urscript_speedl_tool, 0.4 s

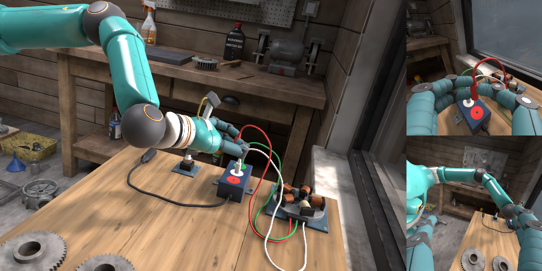R -276 139 279, 12 8 99, 96 -26 -10, 126, tips 0 -75 146, 12 74 147, -12 74 147. L 113 258 593, 78 26 56, 56 10 -82, 4, tips 0 11 128, 12 -10 129, -12 -10 130. Base. Camera 398, 5 40 92, 99 -14 0

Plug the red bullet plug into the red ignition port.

speedl(in_tool([0.000, 0.000, 0.000, 0.00, 0.00, 0.00]), a=5) # right
rq_move(0) # right
set_thumb([0.000, 0.000, 0.000]) # right
set_index([0.000, 0.000, 0.000]) # right
set_middle([0.000, 0.000, 0.000]) # right
speedl(in_tool([-0.084, 0.019, 0.052, 0.15, 0.42, 0.01]), a=5) # left
rq_move(255) # left
set_thumb([0.000, 0.000, 0.000]) # left
set_index([0.000, 0.000, 0.000]) # left
set_middle([0.000, 0.000, 0.000]) # left
set_base([0.000, 0.000, 0.000])
